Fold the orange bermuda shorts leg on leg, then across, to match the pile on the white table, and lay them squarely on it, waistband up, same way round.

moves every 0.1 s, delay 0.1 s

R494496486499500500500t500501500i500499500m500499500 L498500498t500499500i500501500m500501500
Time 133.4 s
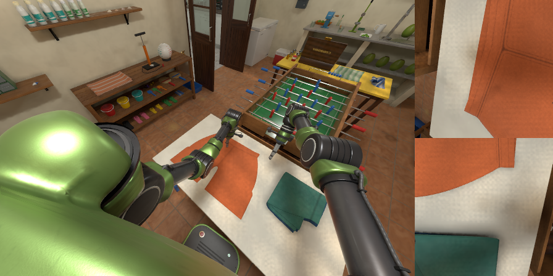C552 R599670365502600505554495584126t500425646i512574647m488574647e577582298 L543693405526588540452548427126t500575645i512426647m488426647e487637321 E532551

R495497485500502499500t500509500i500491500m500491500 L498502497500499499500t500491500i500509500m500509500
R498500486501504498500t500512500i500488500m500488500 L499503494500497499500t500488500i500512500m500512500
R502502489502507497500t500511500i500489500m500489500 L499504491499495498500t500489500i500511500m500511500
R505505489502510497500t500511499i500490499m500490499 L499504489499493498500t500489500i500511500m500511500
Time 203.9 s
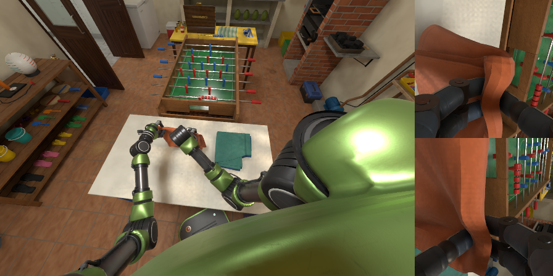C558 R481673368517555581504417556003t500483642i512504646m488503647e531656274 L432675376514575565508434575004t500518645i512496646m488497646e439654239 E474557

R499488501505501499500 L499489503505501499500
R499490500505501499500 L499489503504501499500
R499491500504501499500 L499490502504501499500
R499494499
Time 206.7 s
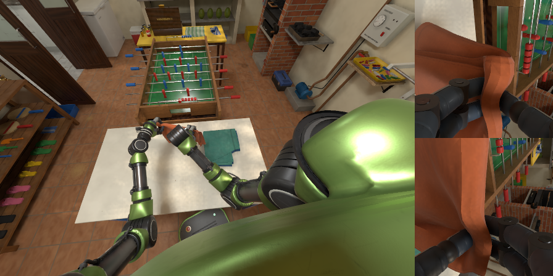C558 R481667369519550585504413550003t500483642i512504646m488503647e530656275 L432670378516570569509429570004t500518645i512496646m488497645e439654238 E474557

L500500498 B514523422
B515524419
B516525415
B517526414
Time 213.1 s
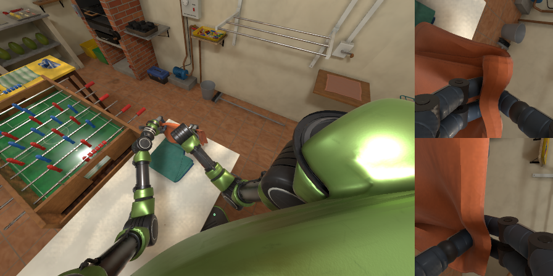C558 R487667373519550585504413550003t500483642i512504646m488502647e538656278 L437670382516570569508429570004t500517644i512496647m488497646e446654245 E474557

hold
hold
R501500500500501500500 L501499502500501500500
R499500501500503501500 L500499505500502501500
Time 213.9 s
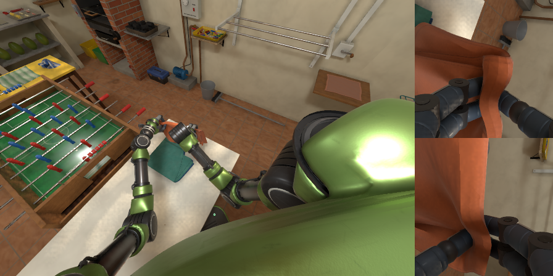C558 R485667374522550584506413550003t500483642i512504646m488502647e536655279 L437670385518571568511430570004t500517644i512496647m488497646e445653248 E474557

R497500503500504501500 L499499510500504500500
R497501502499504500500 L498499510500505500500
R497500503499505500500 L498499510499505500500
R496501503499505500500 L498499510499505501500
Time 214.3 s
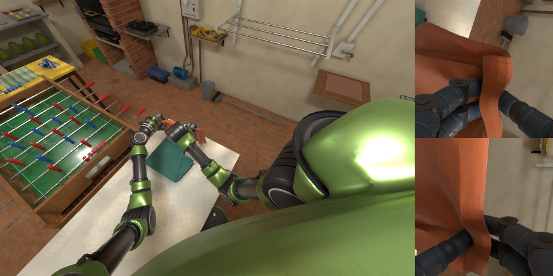C558 R484667375526550583508414550003t500483642i512503646m488502647e534655281 L436670388522571567515430570004t500517644i512496647m488497646e443651252 E474557

R496501503500505501500 L498500510499505501500
R496501502500505501500 L498500510499505501500
R496501502500505501500 L498500510499505501500
R496501502499505500500 L498500510499505501500
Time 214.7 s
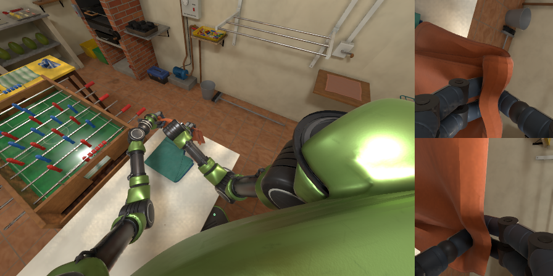C558 R482668376531551581511414550003t500483642i512503646m488502647e531654284 L435671392525572565519431570004t500517644i512496647m488497646e441649257 E474557

R495502502499505500500 L498500509499505500500
R495502502499505500500 L498501509499505500500t500470484
R495503501499505501500 L499502509499505500500
R495504501500505501500 L499503510499505501500
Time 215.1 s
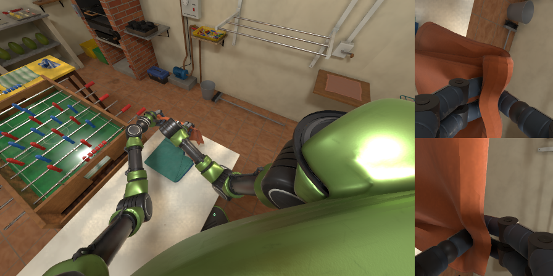C558 R480668377535551578514414550003t500483642i512503646m488502647e527652286 L433671395528573562523432569004t500517644i512496647m488497646e439646262 E474557

R495505500500505501500 L499504509499505501500
R495507500500505501500 L499505509499506501500
R495507500499505501500 L499506508499505501500
R496508500499505501500 L499506507500505501500
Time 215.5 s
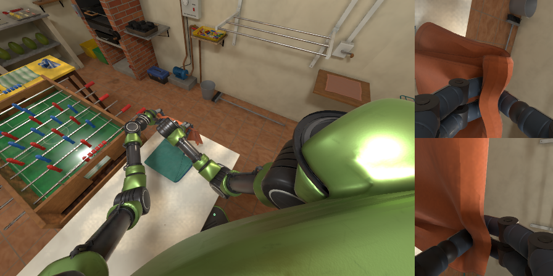C558 R478670377539552576518415549003t500483642i512503646m488502647e525651288 L433673399531574560528433569004t500517644i512496647m488497646e437643268 E474557

R497509500 L499507504
R498509500499503500500 L500507502499503501500
R499509499 L501508500
R500509498499501501500 L501508499
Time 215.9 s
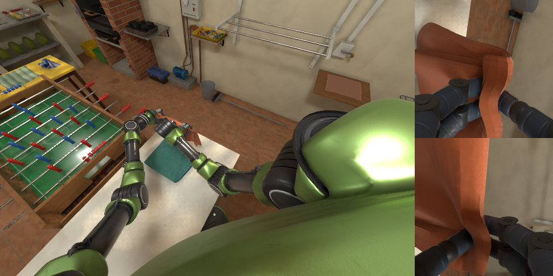C558 R476673378542553574520415549003t500483642i512503646m488502647e523650289 L432675400533574558531433568004t500517644i512496647m488497646e435640271 E474557

R500510497 L500509497499500501500
R500511497499500501500 L500510495
R500511496499500501500 L499510494
R499511495498500501500 L499510494
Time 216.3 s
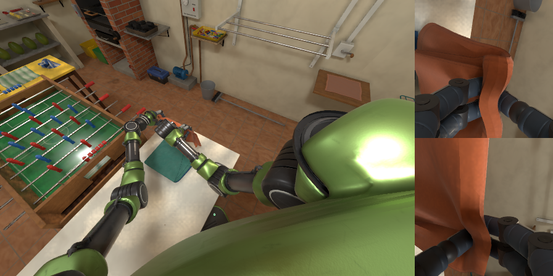C558 R476676377542554573521416550003t500483642i512503646m488502647e523650289 L431679400533575557531434569004t500517644i512496647m488497646e435639272 E474557

R499510494 L499509494499500501500
R499509494498500501500 L499508493
R499508493 L499507493
R499508493499500501500 L499507492
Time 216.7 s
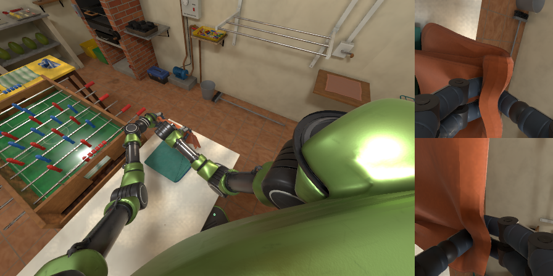C558 R475679376542555572521417552003t500483642i512503646m488502647e523650289 L430682398532576556532435569004t500517644i512496647m488497646e435640271 E474557

R499508493499500501500 L499506492499500500500
R499507493 L498506491
R498507492499500501500 L498505491499500501500
R498506492499500501500 L498505491
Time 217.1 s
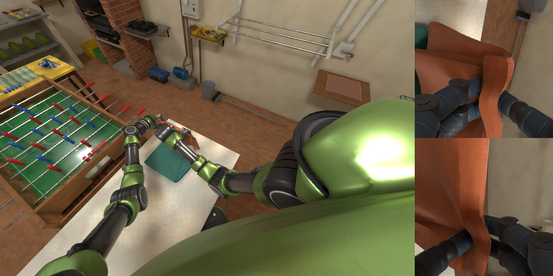C558 R473682374541556571522418552003t500483642i512503646m488502647e523651288 L429684396532576556532436570004t500517644i512496647m488497646e435641270 E474557

R498506492 L498505491
R499505493499500501500 L498504492
R500503494
hold
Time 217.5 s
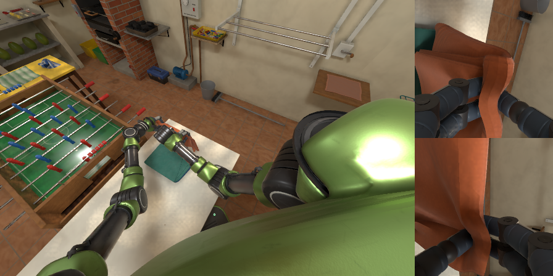C558 R472683372541558571523418553003t500483642i512503646m488502647e523651287 L428686394532577556532436570004t500517644i512496647m488497646e434642268 E474557

hold
hold
hold
hold
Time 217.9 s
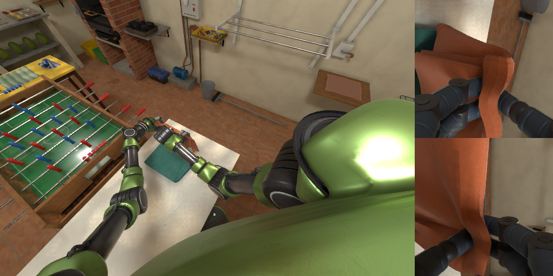C558 R472684371541558571523419553003t500483642i512503646m488502647e523651287 L428686394532577556532436570004t500517644i512496647m488497646e434642268 E474557

hold
hold
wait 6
R500501497 L501500495
R499502494 L499501493499500501500
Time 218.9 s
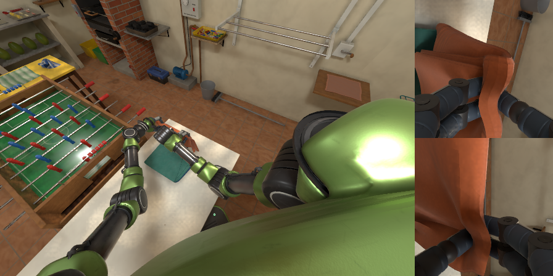C558 R472684371541558571523419553003t500483642i512503646m488502647e523651287 L428686394532577556532436570004t500517644i512496647m488497646e434642268 E474557

R497504491499500501500 L497502490
R497504490 L497503489
R497504489 L496503489
R497505489499500501500 L496504489
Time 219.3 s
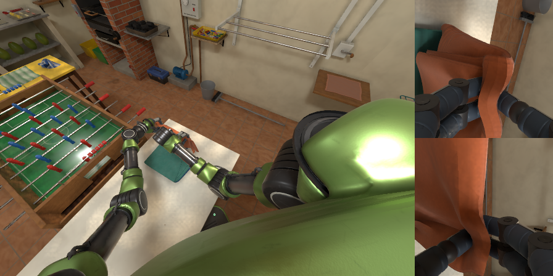C558 R471684369541558570523419554003t500483642i512503646m488502647e523651286 L427687392531577555532437571004t500517644i512496647m488497646e434643266 E474557

R496505489498500501500 L496505488
R496506488 L496505487
R495506488 L496505487
R495507487499500501500 L495505487
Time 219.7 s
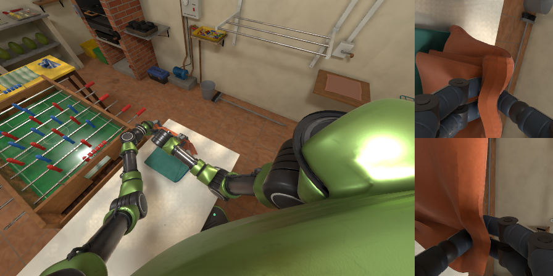C558 R469686366540560569524420555003t500483642i512503646m488502647e523651285 L425689388531578555532437571004t500517644i512496647m488497646e434645263 E474557

R495507487499500501500 L495507487499500500500
R495508486498500501500 L495508486
R495509486 L495508486
R495510486498500501500 L495509486
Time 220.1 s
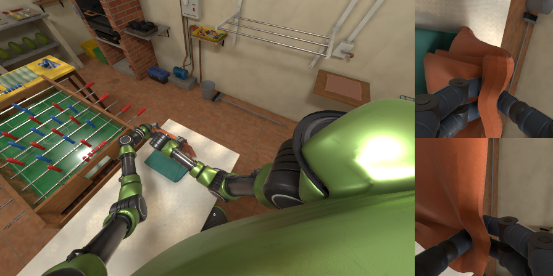C558 R467688362540561569524421556003t500483642i512503646m488502647e523651284 L422691385531578555532437571004t500517644i512496647m488497646e434646261 E474557

R495511486 L494509485499501501500
R494512485499500502500 L494511485
R494512485499500502500 L493511485
R494513485498500501500 L494512485499500501500
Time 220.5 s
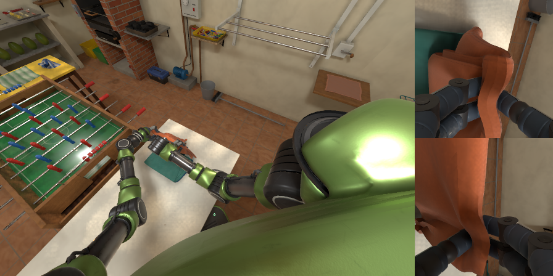C558 R464692358539562568525422557003t500483642i512503646m488502647e523652283 L420694380531578554533438571004t500517644i512496647m488497646e434647258 E474557

R494513485498500501500 L494512484
R494514485498500501500 L494513484
R494514484 L493514484499500501500
R494515484498500501500 L493514484
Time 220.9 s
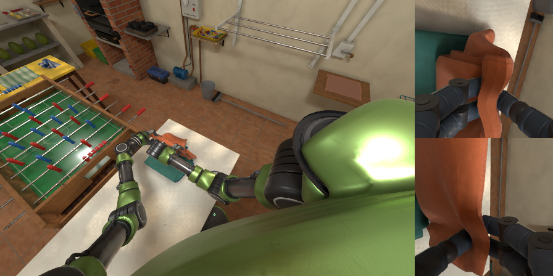C558 R462696353538564567526423559003t500483642i512503646m488502647e523652282 L417698376531579553533439572004t500517644i512496647m488497646e434649255 E474557

R494515484498500501500 L494514484
R494516484498500502500 L494515483
R494516484498500502500 L493516483499500501500
R494517484 L493516483
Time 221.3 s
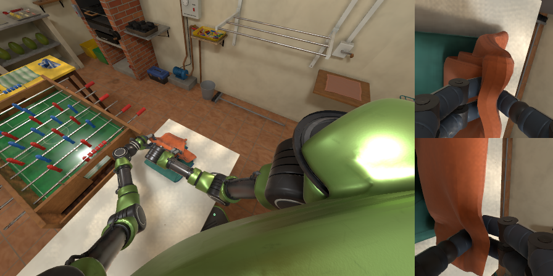C558 R459701348538565565526425560003t500483642i512503646m488502647e522652281 L415703371530579553533439572004t500517644i512496647m488497646e433650252 E474557

R493516484498500501500 L493516484
R494516485498500501500 L494516484
R493516485498500502500 L494516484499500500500
R494517485498500502500 L494515484
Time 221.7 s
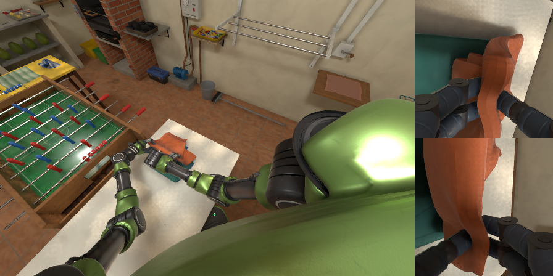C558 R456706343537567564527426562003t500483642i512503646m488502647e521652280 L412708366530580552534440573004t500517644i512495647m488497646e433651250 E474557

R494517485 L494516484499500501500
R494517485498500501500 L494516485499500501500
R494516485498500501500 L494515485
R494515485498500501500 L494515486
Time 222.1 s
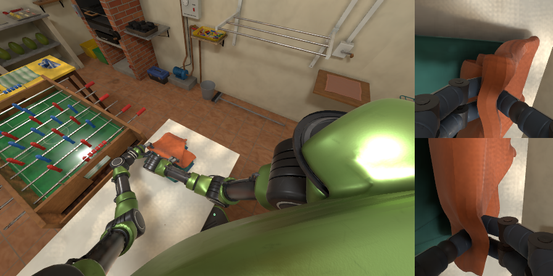C558 R454712339536569563528428563003t500483642i512503646m488502647e520651279 L409714361530581551534441573004t500517644i512495647m488497646e433651248 E474557

R495515486498500501500 L494514486499500501500
R495514486498500502500 L495514486
R495514487 L495513486
R496513487498500502500 L495512486
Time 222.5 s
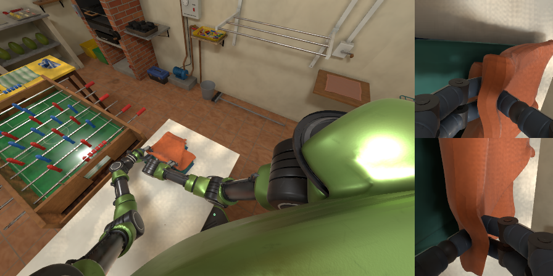C558 R451717334536570561529429564003t500483642i512503646m488502647e519651279 L407719357529581551534442574004t500517644i512495647m488497646e432651247 E474557

R496512488 L495511488
R496512489498500501500 L496511488
R496511489 L496510489
R497510489498500501500 L496509489499500501500
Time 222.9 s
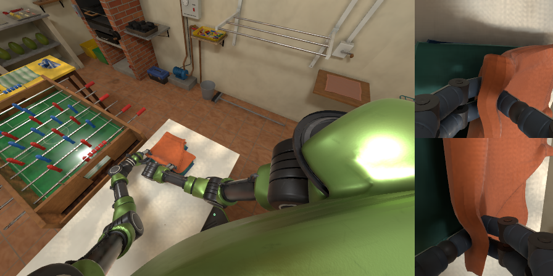C558 R449721331535572560530431565003t500483642i512503646m488502647e517651278 L405723353529581551534442574004t500517644i512495647m488497646e431651247 E474557

R497509490 L497509489
R497509491 L497508490
R497508491499500501500 L498507490
R498508491 L497507491
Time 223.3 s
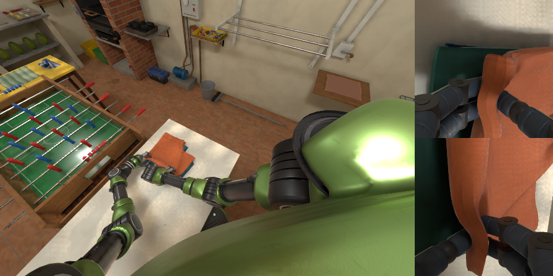C558 R447724328534573559530432566003t500483642i512503646m488502647e516650278 L403726350529582550535443574004t500517644i512495647m488497646e430651246 E474557

R498507492499500501500 L498506491
R499506492499500501500 L498505492
R499504494 L500503494
R501502496499500501500
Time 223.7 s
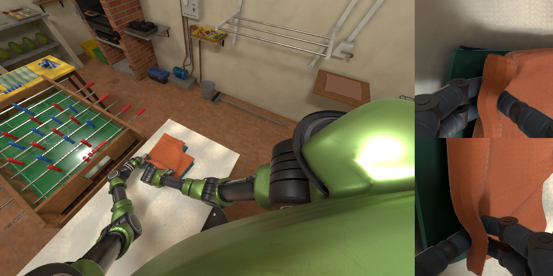C558 R446726325534574559531432567003t500483642i512503646m488502647e515649278 L402728348528582550535443574004t500517644i512495647m488497646e430651246 E474557

hold
hold
hold
hold
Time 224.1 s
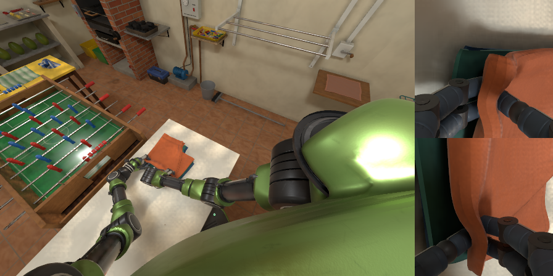C558 R446727325534574558531433567003t500482642i512503646m488502647e514649278 L401729347529582550535443574004t500517644i512495647m488497646e430651245 E474557

hold
L502499499
L503499500
hold
hold
L503499499
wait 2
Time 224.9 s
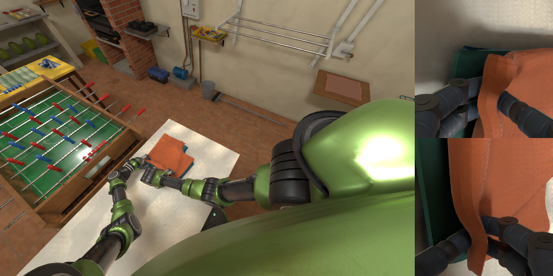C558 R446727325534574558531433567003t500482642i512503646m488502647e515649278 L402729347528582550535443574004t500517644i512495647m488497646e430651246 E474557

R501500499
R501501498 L502500498500501500500
R501501497 L502500497
R501502496 L501501497
R500502495500501500500 L501501497500501500500
R500502495 L501501497
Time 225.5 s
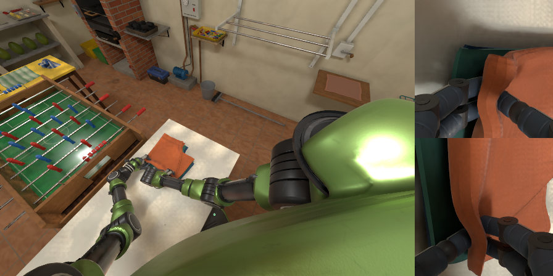C558 R446727324534574558531433567003t500482643i512503646m488502647e514649278 L402729347529582550535443574004t500517644i512495647m488497646e429651246 E474557

R500501495500502500500 L501501496500502500500
R500501495 L502501496
R500501495 L502501496501502500500
R500502495499501501500 L502501496
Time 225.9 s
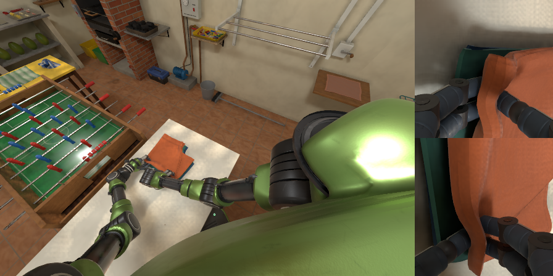C558 R445728323535574558532433567003t500482643i512503646m488502647e513649277 L401730346530582549536442573004t500517644i512495647m488497646e429651246 E474557

R501502495
R501501495 L502500497
hold
hold
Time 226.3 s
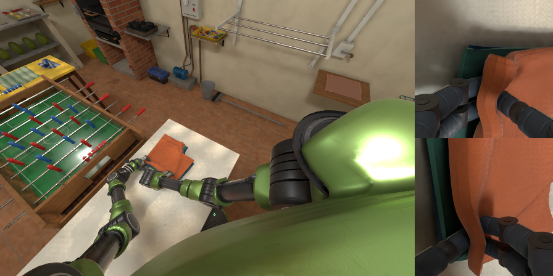C558 R445728322535574557533433567004t500482643i512503646m488502647e513649277 L401730346531581550537441572004t500517644i512495647m488497646e428651246 E474557

L502500498
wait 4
R502500499500500500500t500523490i500482490m500480488 L503499498500500500500t500474487i500521488m500518489
Rt500507498i500502498m500501497 Lt500492496i500500496m500498497
R501499499t500487502i500524501m500526500 L502498498t500513501i500477500m500476501
Rt500480502i500527501m500532500 L502497499t500522502i500475500m500473501
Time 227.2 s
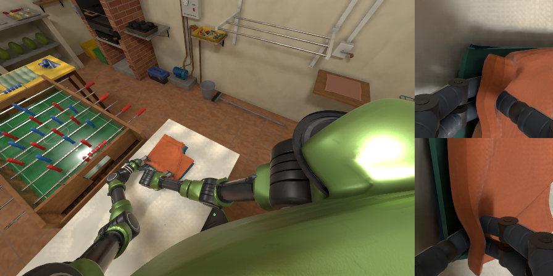C558 R445728322535574557533433567005t500482643i512504646m488503646e513649277 L401730345531581550536441572005t500516644i512494647m488495646e428651246 E474557

R501498499t500477502i500531500m500532500 Lt500525502i500474501m500469500
R502498499t500485501i500518500m500518500 L502498498t500514501i500470500m500471500
R502500499t500488501i500509500m500507500 Lt500504500i500472499m500474499
R502500499t500489501i500502500m500501500 L501497499t500499500i500484499m500494500
